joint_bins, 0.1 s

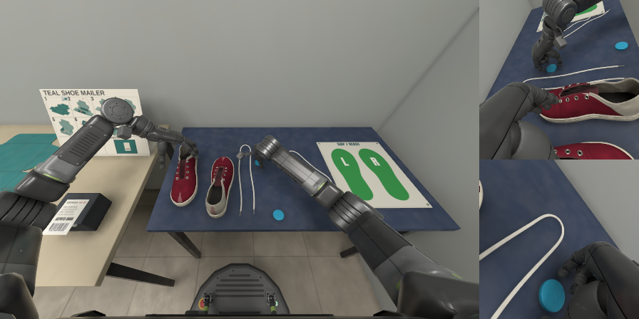R joints 50 17 -54 77 18 -70 34, 600 -95 15, 3 -14 -99, 98 18 0, 36, tips 15 12 124, 15 82 125, 7 43 75, -10 40 66, -21 39 60. L joints 58 49 -44 91 99 -83 -28, 468 213 175, -23 -11 -97, -42 91 0, 96, tips 15 12 123, 21 -106 124, 4 -106 125, -13 -107 122, -28 -104 102. Torso joints 276. Base. Head 0 46. Camera 99 1 604, 66 0 -75, 0 -100 0

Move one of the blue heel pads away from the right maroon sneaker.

128 128 128 128 128 128 128 76 128 128 128 128 128 128 128 128 128 128 128 128 128 128 128 128 128 128 128 128 128 128 255 128 128 128 128 128 128 128 128 128 128 128 128 128 128 128 128 128 128 128 128 128
